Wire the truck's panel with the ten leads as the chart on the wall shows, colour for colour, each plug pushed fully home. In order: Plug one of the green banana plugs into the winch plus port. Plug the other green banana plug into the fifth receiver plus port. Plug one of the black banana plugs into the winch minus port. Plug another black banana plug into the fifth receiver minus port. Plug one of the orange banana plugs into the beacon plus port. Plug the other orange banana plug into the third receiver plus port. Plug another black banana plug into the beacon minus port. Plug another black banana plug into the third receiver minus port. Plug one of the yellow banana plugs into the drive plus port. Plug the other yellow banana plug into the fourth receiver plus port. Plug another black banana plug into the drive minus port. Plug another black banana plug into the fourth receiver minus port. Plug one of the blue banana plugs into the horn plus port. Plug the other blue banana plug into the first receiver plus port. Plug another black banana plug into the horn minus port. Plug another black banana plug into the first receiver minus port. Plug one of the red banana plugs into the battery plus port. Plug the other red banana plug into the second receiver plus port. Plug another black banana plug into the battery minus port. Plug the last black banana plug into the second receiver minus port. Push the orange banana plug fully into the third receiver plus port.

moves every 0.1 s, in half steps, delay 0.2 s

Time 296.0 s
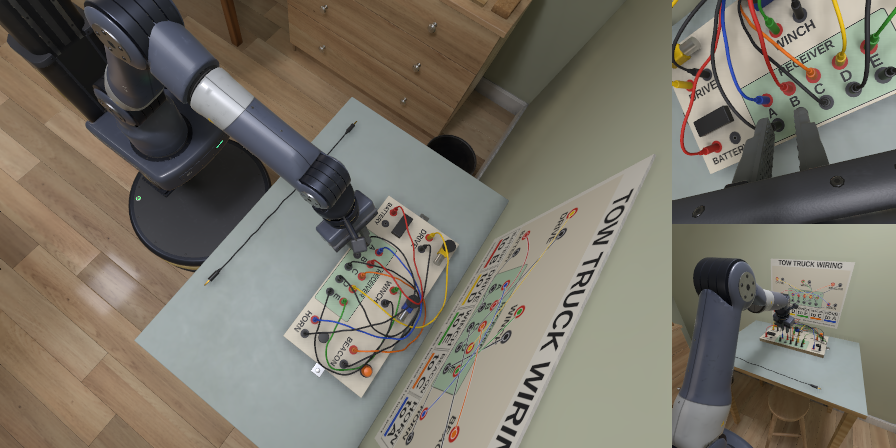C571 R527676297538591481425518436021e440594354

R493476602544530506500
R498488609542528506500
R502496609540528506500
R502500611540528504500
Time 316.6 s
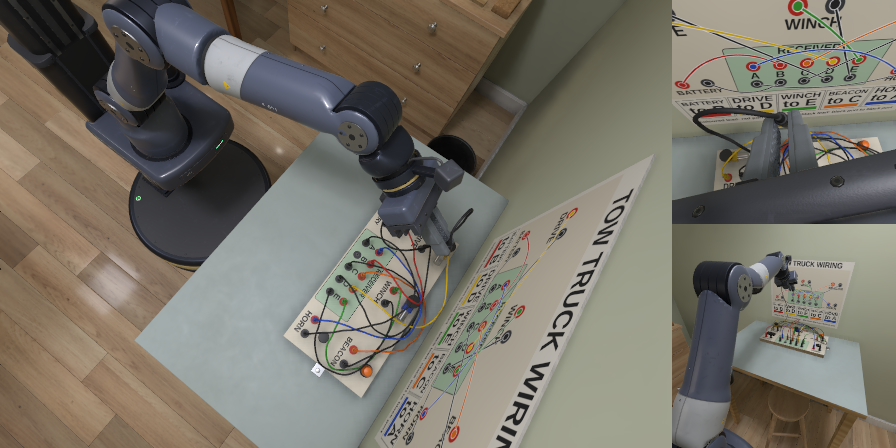C571 R553624281560559446446480418010e445596355

R421584543518502505500
R421584543519502511500
R421582541518504513500
R421584541518506513500
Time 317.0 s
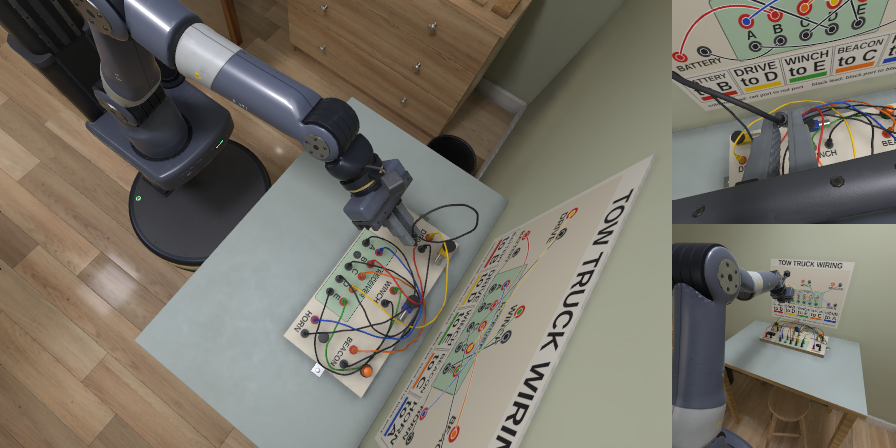C571 R542640289563560450442492419010e434588361

R428586538518504513500
R443596530518504515500
R461608521518504517500
R483610508516502516500
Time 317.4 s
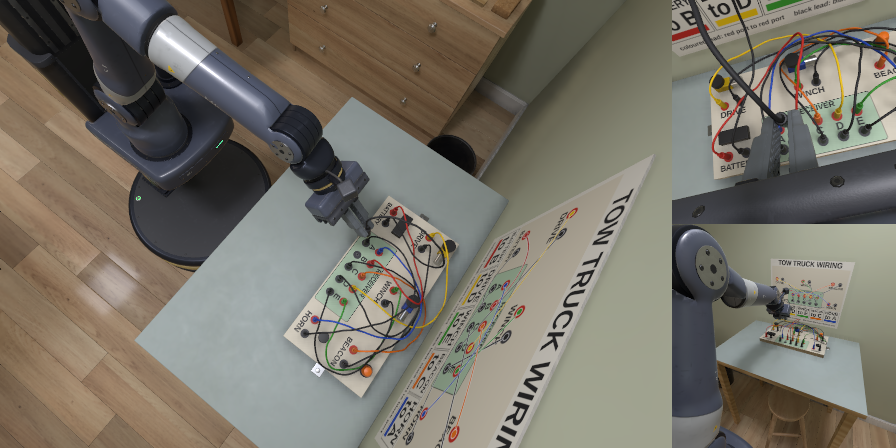C571 R525659298556571457440498420010e426585365

R500606498514500516500
R516582486
R525560479503500505500
R527528478
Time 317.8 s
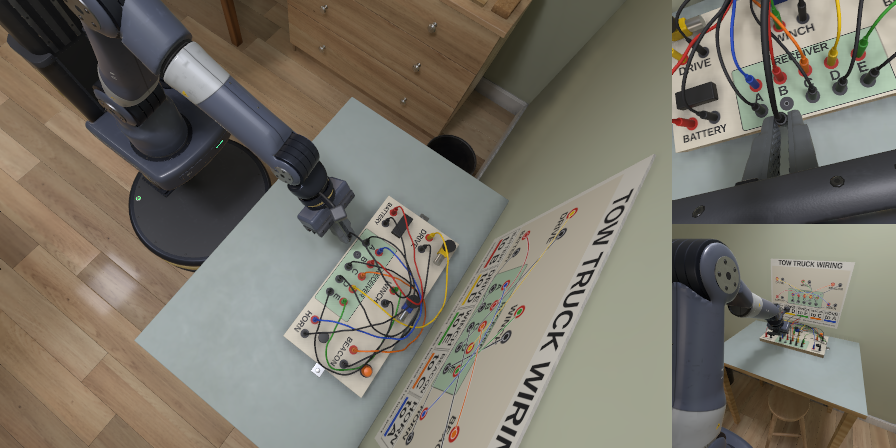C571 R521682300546582465439500421010e434589360

R523510481
R514500490
hold
R498496500
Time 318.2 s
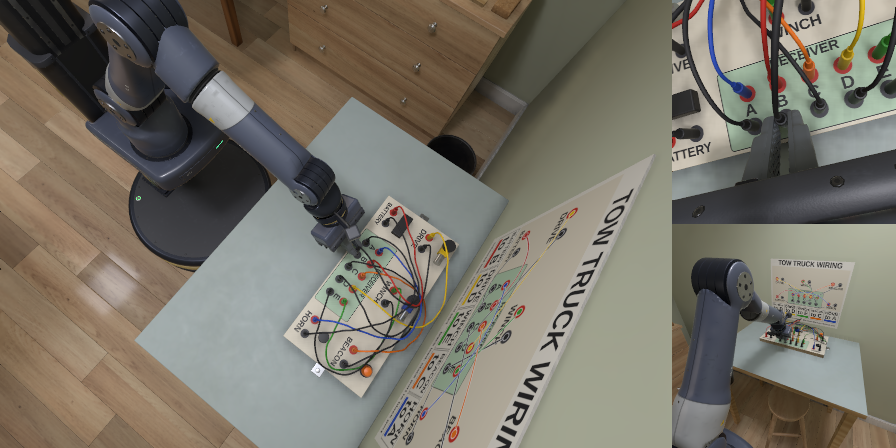C571 R527691296544583466439500421010e442595354

hold
R498498500
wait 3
R498500502
R498504502
R498506502
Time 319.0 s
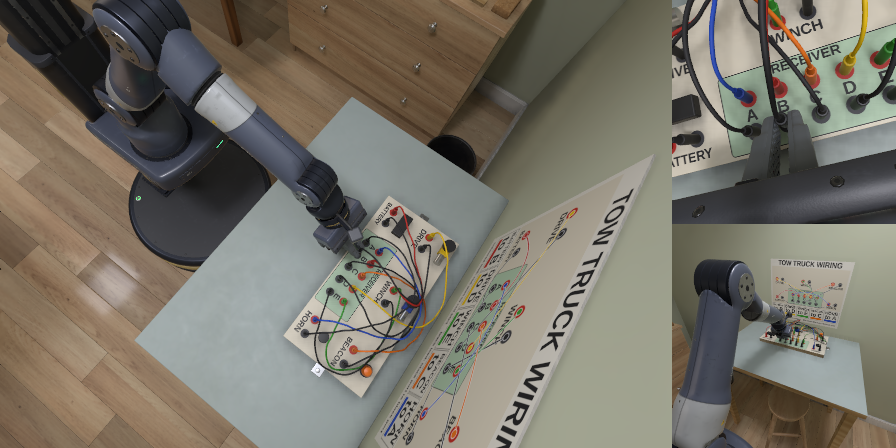C571 R527691295544583466439500421010e442595354

R498506500
R498504500
R498506500
R498508502
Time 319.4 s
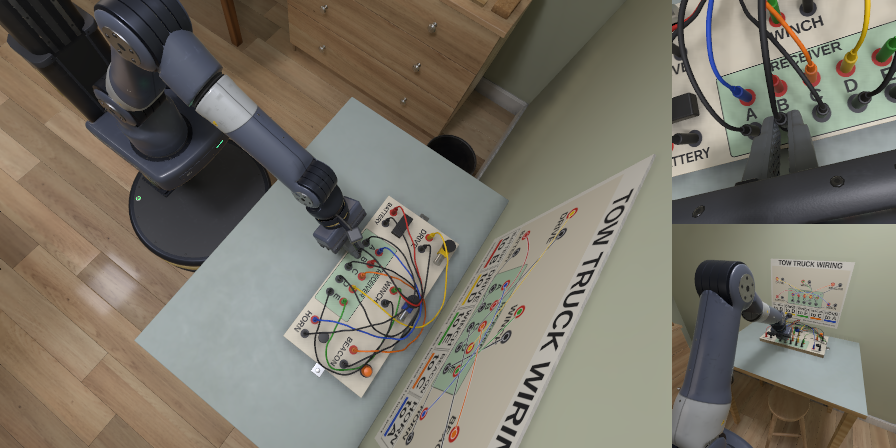C571 R527692295544583466439500421010e443596354

R498510502
R498510502
R498498500500500500500
hold
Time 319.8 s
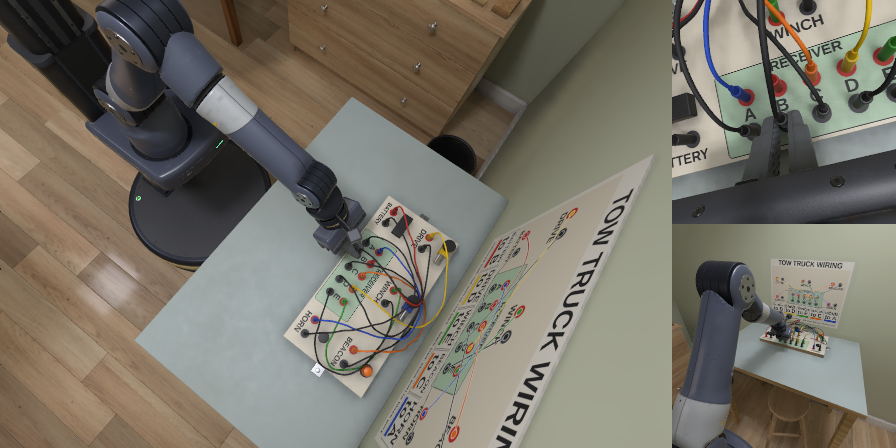C571 R527693295544583466439500421010e443596353

hold
hold
hold
hold
R498502502
